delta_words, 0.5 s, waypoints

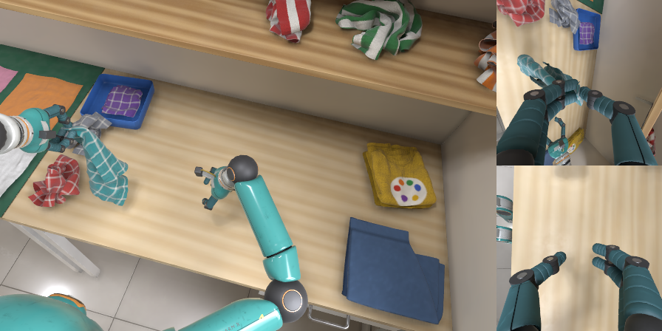R -64 900 474, -39 89 22, 19 -16 97, 39, tips 0 -29 146, 12 27 147, -12 27 147. L -380 652 498, 14 74 65, 17 -67 73, 0, tips 0 7 142, 12 -9 144, -12 -10 145. Base. Camera 1842, 5 84 53, 100 -6 0

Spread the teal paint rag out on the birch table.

R open 1t500500500i500500500m500500500 L right 0t500479487i500518491m500518491
